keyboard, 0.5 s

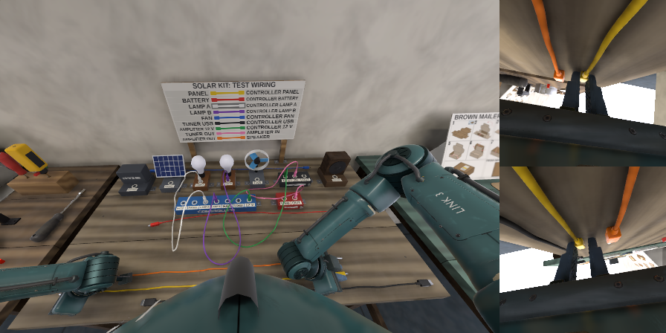R 261 553 158, 76 64 6, -7 -1 100, 17. L -491 553 110, -77 64 -4, 5 -1 -100, 10. Base. Camera 569, 0 66 75, 100 0 0

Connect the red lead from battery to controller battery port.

R> z2 L> z15
